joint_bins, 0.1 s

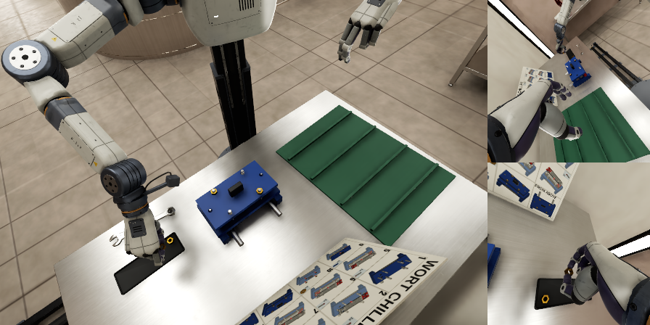R joints 79 58 -107 85 50 -37 59, 625 -381 95, 0 -1 -100, 99 -11 0, 5, tips 18 32 106, 18 60 108, 7 45 64, -10 42 58, -22 41 52. L joints 107 83 -95 129 114 -64 -25, 388 243 347, 0 0 -100, -37 93 0, 70, tips 15 -5 125, 24 -89 125, 6 -89 125, -10 -40 66, -22 -40 59. Torso joints 839. Base. Camera 898 -171 745, -57 9 -82, 29 95 -10

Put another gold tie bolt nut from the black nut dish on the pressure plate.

135 128 121 128 158 138 84 0 128 128 128 128 128 128 128 128 128 128 128 128 128 128 128 128 128 128 128 128 128 128 187 128 128 128 128 128 128 128 128 128 128 128 128 128 128 128 129 128 128 128
